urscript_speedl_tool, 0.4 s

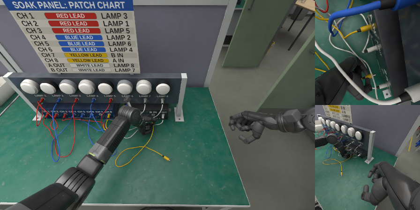R 278 457 278, -46 86 -20, -31 6 95, 13, tips 17 27 106, 17 67 108, 6 44 74, -10 40 66, -21 39 59. L -17 649 470, 81 45 39, 47 -88 4, 1, tips 16 -34 107, 19 -55 108, 7 -46 63, -10 -43 55, -22 -42 50. Base. Head 0 47. Camera 1485, 0 73 68, 100 0 0

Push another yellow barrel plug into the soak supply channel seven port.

speedl(in_tool([-0.001, 0.001, 0.000, 0.00, 0.00, 0.00]), a=5) # right
rq_move(221) # right
set_thumb([0.000, 0.000, 0.000]) # right
set_index([0.000, 0.000, 0.000]) # right
set_middle([0.000, 0.000, 0.000]) # right
set_ring([0.000, 0.000, 0.000]) # right
set_little([0.000, 0.000, 0.000]) # right
speedl(in_tool([0.034, 0.001, 0.014, 0.04, -0.02, -0.08]), a=5) # left
rq_move(254) # left
set_thumb([0.002, -0.001, 0.000]) # left
set_index([0.000, 0.000, 0.000]) # left
set_middle([0.000, 0.000, 0.000]) # left
set_ring([0.000, 0.000, 0.000]) # left
set_little([0.001, 0.000, 0.003]) # left
set_base([0.000, 0.000, 0.000])
set_head([0.00, 0.00])
